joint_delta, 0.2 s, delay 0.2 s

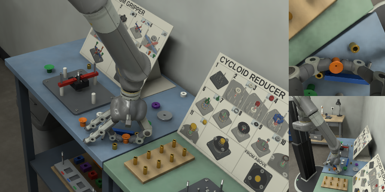R joints 44 63 29 103 -64 38 -150, 531 -171 6, -5 2 -100, -95 31 5, 15, tips 0 -22 159, 30 120 161, 0 16 160, -30 125 157. Torso joints 918. Camera 224 -1316 962, 25 80 -55, 96 -27 5

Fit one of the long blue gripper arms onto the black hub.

R500500500500500500500485t500504497i500497503m500492496r500492507
